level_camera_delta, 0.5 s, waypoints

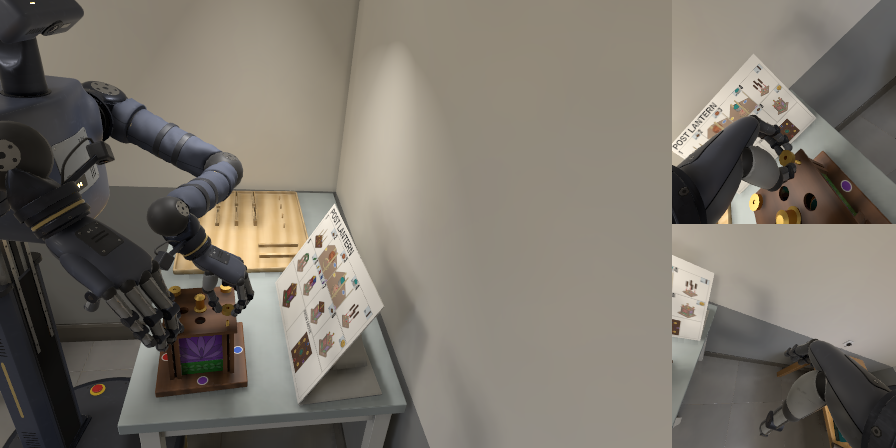R -211 400 417, 0 100 0, 96 0 -27, 96, tips 15 -12 123, 21 106 124, 4 106 125, -13 107 122, -28 104 102. L -155 616 687, 0 100 0, -100 0 -3, 17, tips 16 -32 124, 23 -63 125, 6 -65 125, -10 -43 56, -22 -41 51. Base. Camera 817, 6 50 86, 99 -11 0

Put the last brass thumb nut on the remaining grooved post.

R500500500t500500500 L499525498499500500485t499490497i499503499m500506497r500500499l500500500 B500500500
